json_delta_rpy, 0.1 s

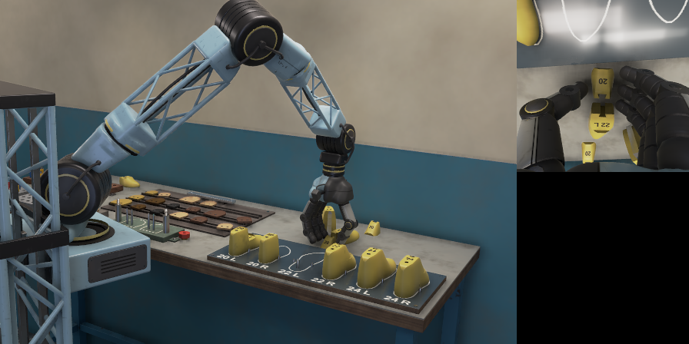R 727 -150 37, 0 1 -100, -18 98 1, 45, tips 0 -35 176, 30 33 178, 0 33 178, -30 33 178. Base. Camera -521 -1236 594, 65 72 -23, 75 -66 3

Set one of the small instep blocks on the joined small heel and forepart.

{"arm": {"position": {"x": 0.2, "y": 0.6, "z": -3.4}}}
